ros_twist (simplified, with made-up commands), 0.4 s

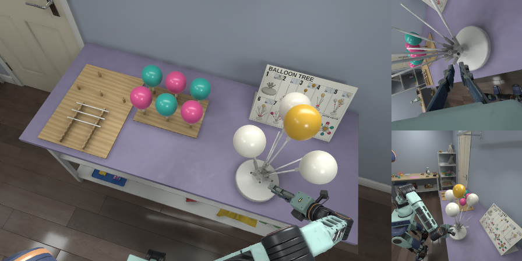R 496 -275 164, 44 60 -66, -10 -70 -71, 17. Base. Camera 66 -28 1225, 48 11 -87, 31 -95 5

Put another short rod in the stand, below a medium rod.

twist: {linear: {x: -0.041, y: 0.175, z: -0.054}, angular: {x: 0.18, y: 0.53, z: -0.30}}
gripper: {position: 0.017}
cmd_vel: {linear: {x: 0.000, y: 0.000}, angular: {z: 0.000}}
